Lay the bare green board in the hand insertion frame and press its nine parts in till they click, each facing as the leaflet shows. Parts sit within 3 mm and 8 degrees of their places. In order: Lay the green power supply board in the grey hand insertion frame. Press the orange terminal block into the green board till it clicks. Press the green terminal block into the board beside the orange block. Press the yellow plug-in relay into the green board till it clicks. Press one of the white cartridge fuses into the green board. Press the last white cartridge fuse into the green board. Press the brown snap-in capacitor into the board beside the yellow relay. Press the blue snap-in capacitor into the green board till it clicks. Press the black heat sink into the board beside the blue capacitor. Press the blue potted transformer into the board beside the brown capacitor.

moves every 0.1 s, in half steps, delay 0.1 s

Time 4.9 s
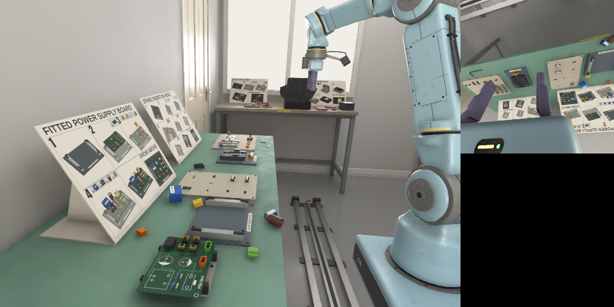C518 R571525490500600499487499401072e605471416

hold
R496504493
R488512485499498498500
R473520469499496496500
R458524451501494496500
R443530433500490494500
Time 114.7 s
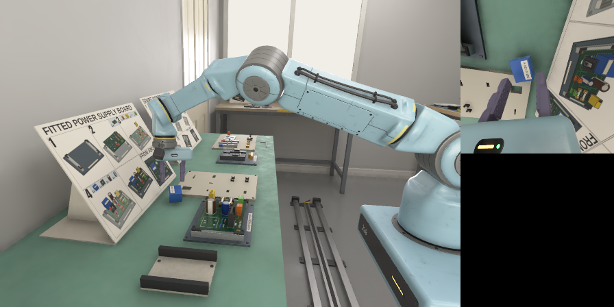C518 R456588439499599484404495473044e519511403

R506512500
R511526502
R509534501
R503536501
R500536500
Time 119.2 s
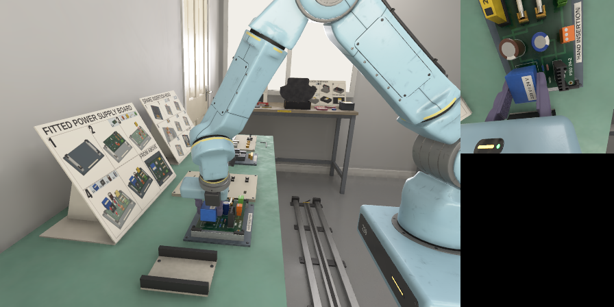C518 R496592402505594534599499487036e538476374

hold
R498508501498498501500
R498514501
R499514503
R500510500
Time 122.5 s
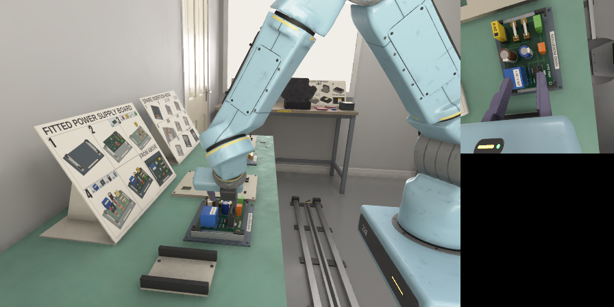C518 R506581399508579561599499488044e545472358

R516494497518500498500
hold
hold
hold
hold
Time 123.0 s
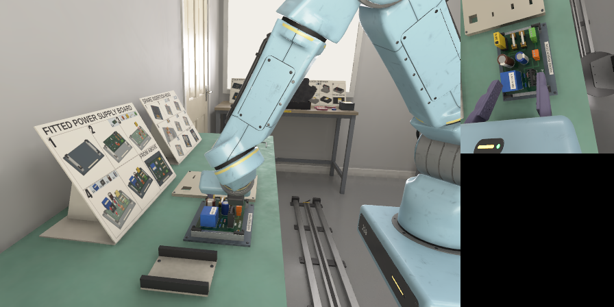C518 R509579398509571570599500488060e546474350

hold
hold
hold
hold
hold
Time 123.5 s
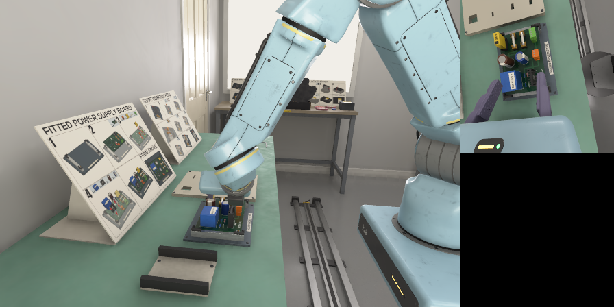C518 R509579398509571570599500488060e545474350

done
